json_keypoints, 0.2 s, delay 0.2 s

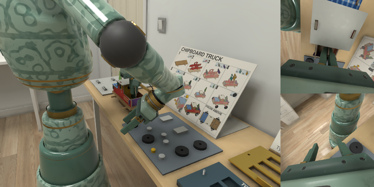R 221 -271 72, -67 25 -70, 34 94 0, 62. L 319 -35 94, 0 0 -100, 99 16 0, 6. Base. Camera 79 -873 450, 28 88 -39, 95 -31 0
{"right": {"points": [302.3, -300.6, 155.4, 207.5, -309.6, 71.6, 235.5, -232.6, 71.8]}, "left": {"points": [318.5, -34.7, 213.8, 331.9, -33.1, 93.8, 306.2, -37.2, 93.7]}, "base": [0.0, 0.0, 0.000]}

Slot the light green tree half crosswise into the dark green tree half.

{"right": {"points": [302.4, -300.8, 155.3, 207.6, -309.8, 71.5, 235.6, -232.8, 71.7]}, "left": {"points": [318.1, -34.8, 220.0, 336.2, -32.4, 100.0, 301.1, -38.0, 99.9]}, "base": [0.0, 0.1, 0.000]}
